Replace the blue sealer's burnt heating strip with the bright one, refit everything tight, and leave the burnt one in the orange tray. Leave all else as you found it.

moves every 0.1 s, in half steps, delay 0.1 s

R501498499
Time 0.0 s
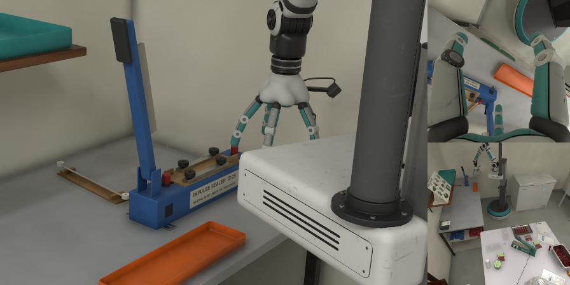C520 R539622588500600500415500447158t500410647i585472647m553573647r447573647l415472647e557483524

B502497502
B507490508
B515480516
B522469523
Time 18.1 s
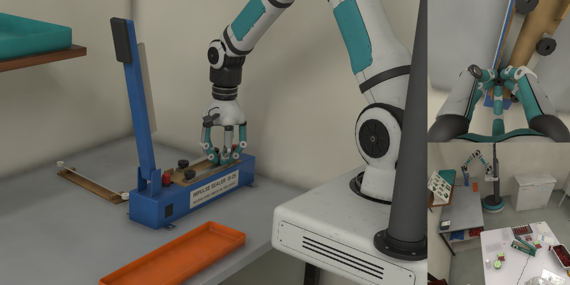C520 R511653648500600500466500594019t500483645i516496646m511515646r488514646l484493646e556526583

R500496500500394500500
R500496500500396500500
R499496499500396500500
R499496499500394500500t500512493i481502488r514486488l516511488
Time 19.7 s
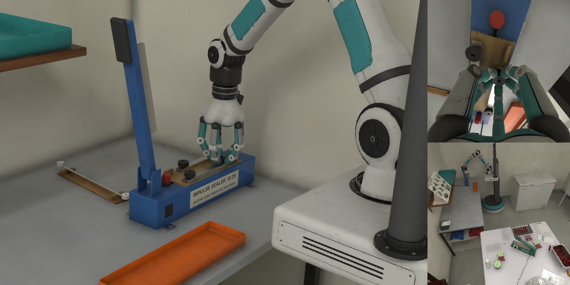C520 R511653648500600500529500404022t500481646i519494646m513516647r488515646l483493646e556526583

Ri500499500r500501500l499500500
R501498499t500497500i502498500m502502500r498503500l497500500
Rt500495500i505497500m503505500r497505500l494499500
R501498499500528500500i506497500r497505500l494499500
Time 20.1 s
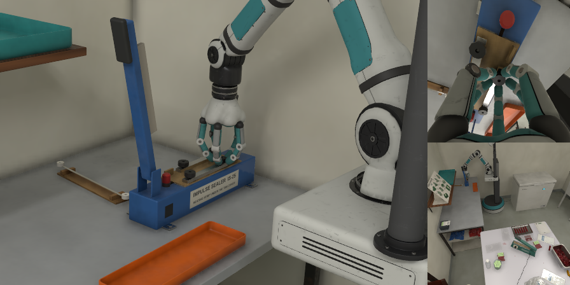C520 R511653648500600500535500406026t500479646i520493646m514517646r488516646l481493646e556526583

R501498499500570500500t500496501i504499501r498504501l495499501
R503498500500596500500m500502501
R503498500500604500500
R503498500500606500500
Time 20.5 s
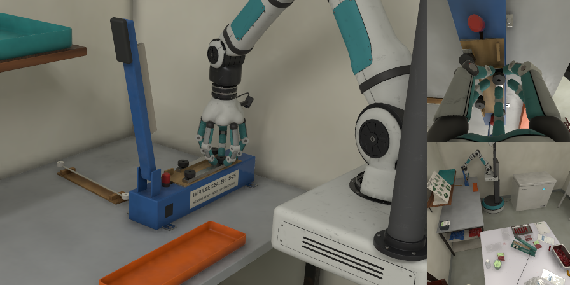C520 R511653648500600500484500401035t500474646i525492647m516521647r485521646l476492646e556526583

R501498499500606500500
R501498499500606500500
R501500499500606500500
R503500500501606501500
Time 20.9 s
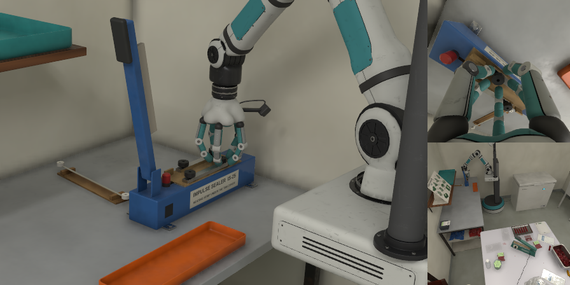C520 R511653647500600500419500442036t500474647i525492647m515521647r485521647l476492647e556526583

R503498500501606501500
R501496499500606500500
R501498499499604501500
R501500499499604501500
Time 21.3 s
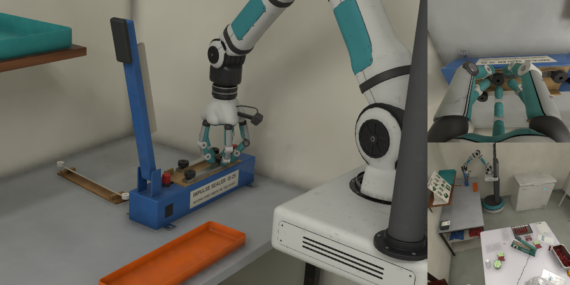C520 R511653647500600500401500516036t500474647i525492647m515521647r485521647l476492647e556525582

R503498500500606500500
R503498500500606500500
R501498499500606500500
R501498499500606500500
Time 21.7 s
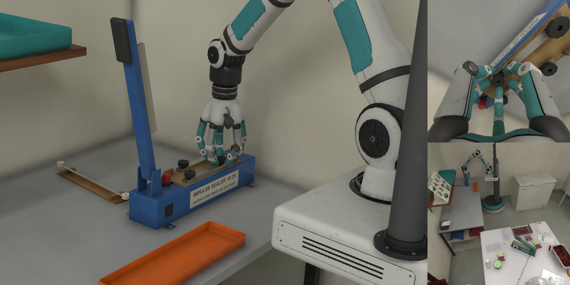C520 R511653647500600500441500581036t500474647i525492647m515521647r485521647l476492647e556526582

R500498500500604500500
R503500500500604500500
R503500500500606500500
R503498500500606500500t500501500i498501500m499498500r501499500l501501500
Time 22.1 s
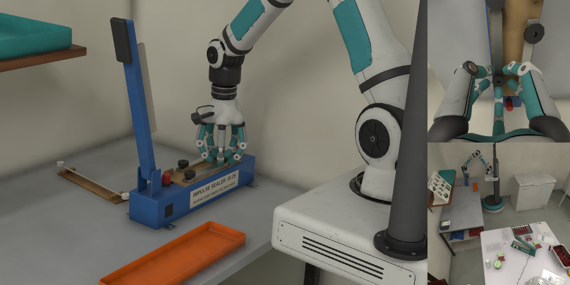C520 R511653647501600500515500599036t500474647i525492647m515521647r485521647l475492647e556526583

R503498500501606501500t500505500i495502500m497495500r503496500l504502500
R503498500501606501500t500508500i495502500m496495500r505493500l508503500
R501498499499606501500t500505500i494502500m496495500r503496500l505501500
R500498500499604501500t500505500i494502500m496495500r503495500l505502500
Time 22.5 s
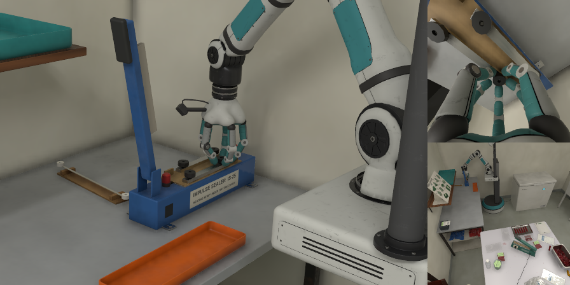C520 R511653647500600500580500560025t500480647i521493647m513517647r488517647l480494647e556526583

R500498500500572500500t500502500i496501499m498497499r501498499l503501500
R501498499500494500500t500504498i494502497m495495496r504494497l506502497
R503498497500426500500t500509495i488504492m490489491r508488492l513504492
R501498499500398500500t500512493i483505489m488484488r511484489l518506489
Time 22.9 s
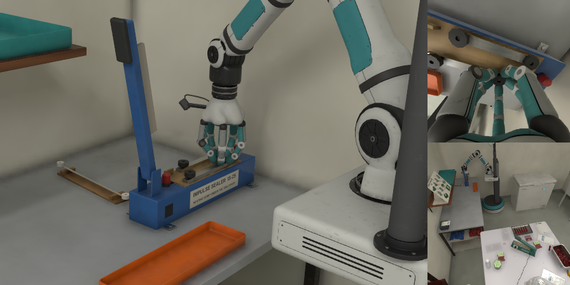C520 R511653648500600499592500539021t500483646i518495647m512515647r489515647l483494647e556526583

R501496499501394501500t500513492i481505488m487483487r513483487l519508488
R501496499501394501500
R501496499500394500500i482504489l518509488
R501496499500394500500
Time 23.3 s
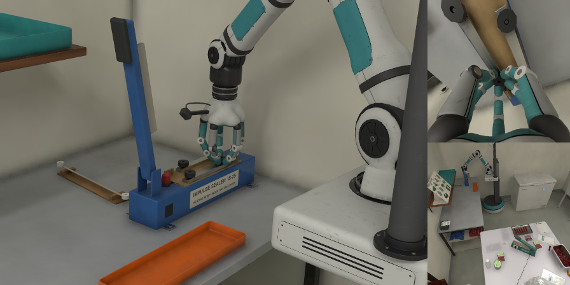C520 R511653647500600500538500592019t500484645i517496646m511514646r489514646l484494646e556526583

R500496500500394500500
R500496500500394500500
R500496500500394500500
R500496500500394500500
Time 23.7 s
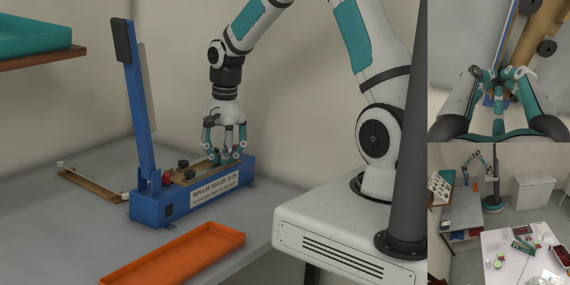C520 R511653648501600500462500593019t500484645i517495646m511514646r489514646l484494646e556526583

R500496500500394500500i482503489r514484487l518510488
R499496499500394500500
R499496499499396501500
R499496499499396501500
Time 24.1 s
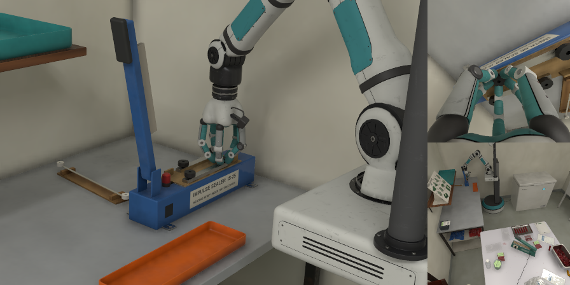C520 R512653648501600500408501539019t500483646i516494646m512514646r490514646l484494646e556526583

R500496497501394501500
R500496497501394501500m487485489r513485488l517511488
R500496497500394500500
R500496497500394500500
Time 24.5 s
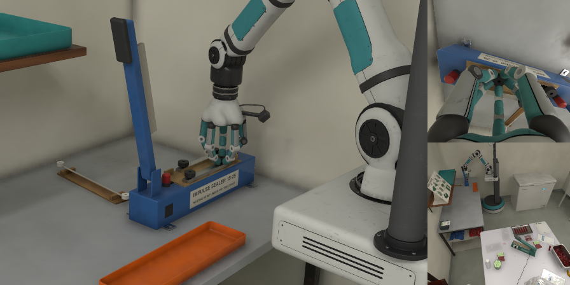C520 R512653648500600500407500463019t500483646i517494646m512513646r490514646l484494646e556526583

R500496497500394500500
R500496497500394500500
R500496497500394500500
R501496496500394500500t500508496i489503494m491491494r507490494l511506494
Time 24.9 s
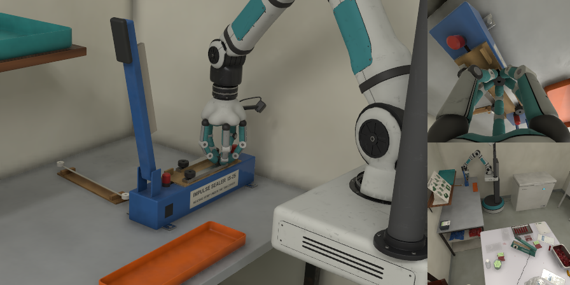C520 R511653648500600500460500408019t500483645i517494646m513513646r491515646l484495646e556526583

R501496496500394500500t500501499i498501499m498498499r501498499l502501499
R501496496500402500500t500499500i501500500m500501500r499500500l499500500
R501496496500438500500r500501500
Rt500500499m500501499r500501499l499501499
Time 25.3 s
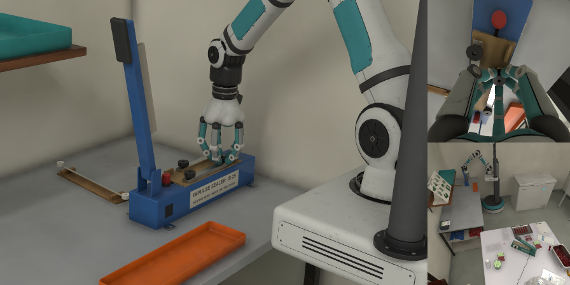C520 R511653648500600500531500405022t500481646i519494647m513515647r489515646l482493646e556526583

R501498499t500500499i500500499m500501499
R501498499500500500500t500497500i502499499m502503500r498503500l496499500
R501498499500504500500t500494500i505498499m503505500r496505501l493498500
R501498499500540500500t500494501i506498500m502505501l494498501
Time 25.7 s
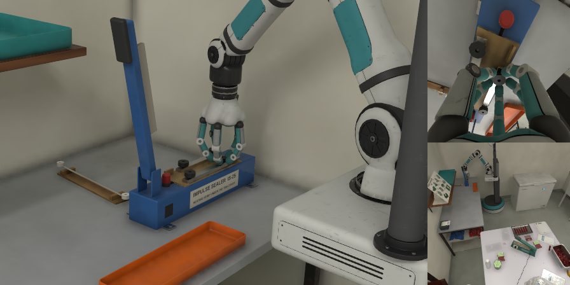C520 R511653647500600500535500406026t500479646i521493646m514516646r489517646l480493646e556526582

R503498500499580501500i504499501r497503501
R503498500499600501500m500502500
R503498500500604500500
R501498499500606500500i499500500
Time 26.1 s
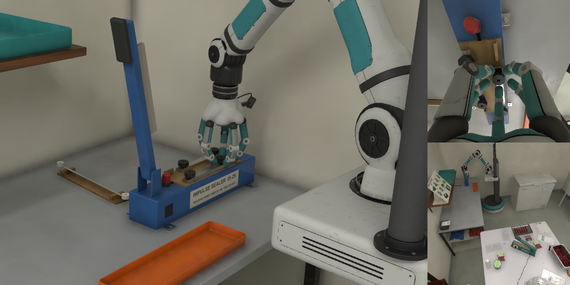C520 R511653647500600500478499403035t500474647i526492647m516520647r486521647l475492647e556526582

R500498500500606500500
R501498501500606500500
R503500500500606500500
R501500499500606500500
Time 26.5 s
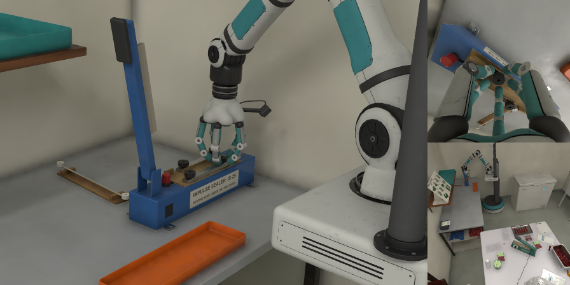C520 R511653648500600500415500447035t500474647i525492647m516521646r485521647l475492647e556526582

R501498499500604500500
R501498499500604500500
R503498500500606500500
R503498500499606501500
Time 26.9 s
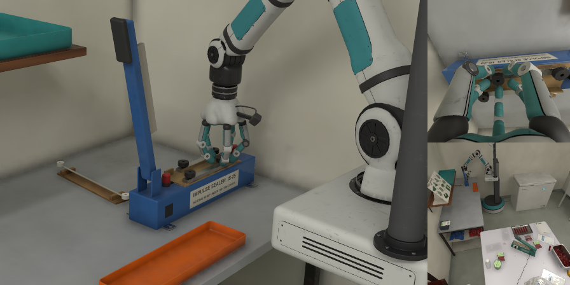C520 R511653647500600500402500521035t500474647i525492647m516521646r485521647l475492647e556526582

R503498500499606501500
R501498499500606500500
R501498499500606500500
R501498499500604500500
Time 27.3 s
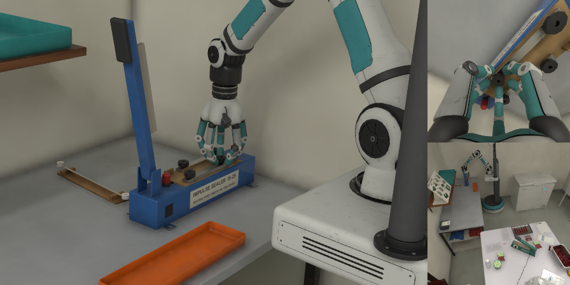C520 R511653647500600500446500584035t500474647i525492647m516521646r485521647l475492647e556526582

R503498500500604500500
R503498500500606500500
R501500499500606500500
R500500500500606500500
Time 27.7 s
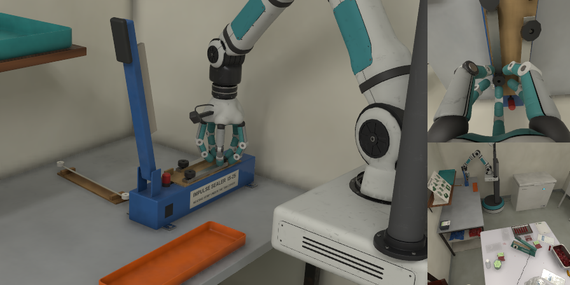C520 R511653647501600500521500598035t500474647i525492647m516521646r485521647l475492647e556526582

R500498500500606500500
R503498500501606501500t500502500i499501500m499499500r501498500l501501500
R503498500501604501500t500505500i495502500m497497500r503496500l505502500
R503498500500604500500t500506500i492503500m495494500r503495500l508503500
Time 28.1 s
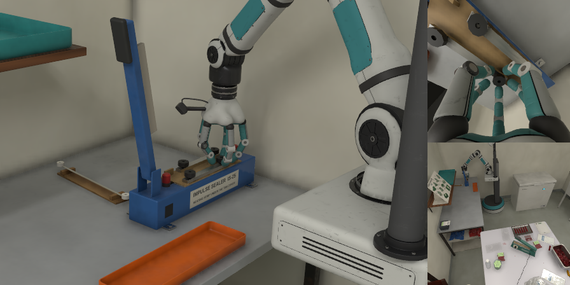C520 R511653648500600500584500555034t500475647i524492647m515520646r486520647l476492647e556526583

R501498499500606500500t500505500i495501500m497496500r503495500l505501500
R501498499500606500500t500505500i495502500m497496500r503495500l505502500
R501498499500574500500t500501499i498501499m499499499r501498499l502500499
R501498499500494500500t500505497i491503496m495493496r505492495l508503496
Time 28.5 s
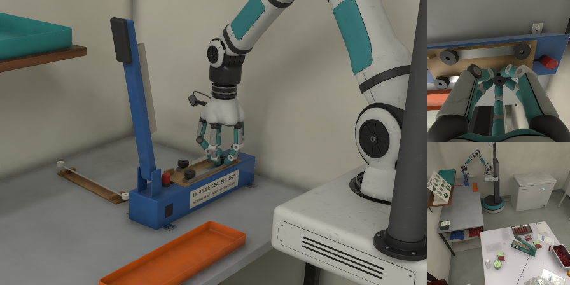C520 R511653648500600500598500483023t500481647i519493647m512516647r489516648l482494647e556526583

R501498499500424500500t500510494i484506490m490487491r510486490l515505491
R501498499500398500500t500514492i479507487m488483488r513483487l519507488
R501496499500394500500l517506489
R503496500499394501500t500512493
